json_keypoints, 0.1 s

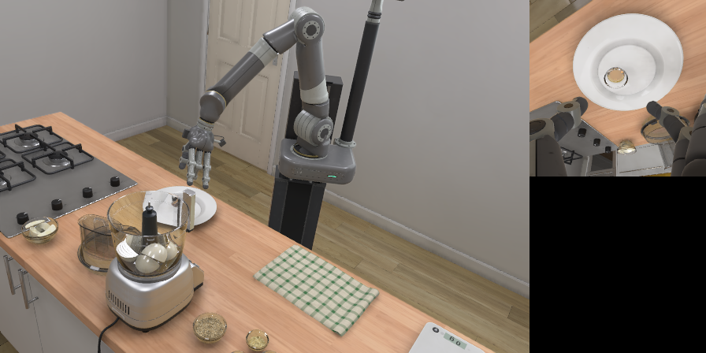R 244 -443 150, 20 -28 -94, 89 46 5, 89, tips 0 -57 176, 30 123 159, 0 55 178, -30 125 157. Camera 1639 -170 957, -87 1 -49, -6 99 12
{"arm": {"points": [220.2, -409.4, 262.5, 195.4, -468.1, 147.1, 292.1, -417.8, 152.3], "thumb": [0.0, -57.5, 175.6], "index": [30.3, 122.9, 158.7], "middle": [0.0, 54.9, 178.3], "ring": [-30.3, 124.6, 156.9]}}

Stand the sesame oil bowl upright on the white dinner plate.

{"done": true}
